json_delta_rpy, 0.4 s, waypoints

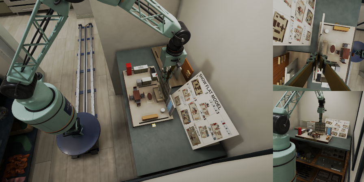R 884 -115 214, -1 -2 -100, -100 8 1, 7. Base. Camera 540 -605 949, 14 52 -84, 96 -28 -1

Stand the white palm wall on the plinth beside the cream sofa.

{"arm": {"position": {"x": -1.5, "y": -8.0, "z": -23.5}, "rotation": {"roll": -0.4, "pitch": -0.2, "yaw": 0.0}, "grip": 0.00}, "base": {"forward": 0.1, "left": 0.2, "turn_left": 0.0}}
